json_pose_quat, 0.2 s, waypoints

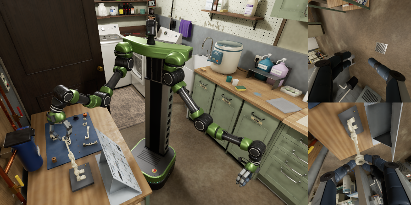R 788 -72 378, 17 37 -91, -68 71 16, 15, tips 0 -17 145, 12 18 147, -12 13 146. L 329 834 102, 60 -17 -78, -65 46 -60, 40, tips 0 29 146, 12 -28 147, -12 -28 147. Base. Camera 1125 692 1069, -71 -43 -55, -52 85 2
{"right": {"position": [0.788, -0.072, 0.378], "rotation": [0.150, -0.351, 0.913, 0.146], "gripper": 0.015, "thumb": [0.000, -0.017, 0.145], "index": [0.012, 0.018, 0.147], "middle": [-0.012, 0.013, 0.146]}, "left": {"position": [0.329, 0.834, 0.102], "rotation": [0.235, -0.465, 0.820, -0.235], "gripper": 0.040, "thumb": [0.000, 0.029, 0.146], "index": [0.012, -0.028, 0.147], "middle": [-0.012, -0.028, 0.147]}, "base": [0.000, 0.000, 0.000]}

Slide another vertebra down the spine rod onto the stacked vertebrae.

{"right": {"position": [0.787, -0.072, 0.373], "gripper": 0.000, "thumb": [0.000, -0.015, 0.144], "index": [0.012, 0.012, 0.145]}, "left": {"thumb": [0.000, 0.028, 0.146], "middle": [-0.012, -0.027, 0.147]}}
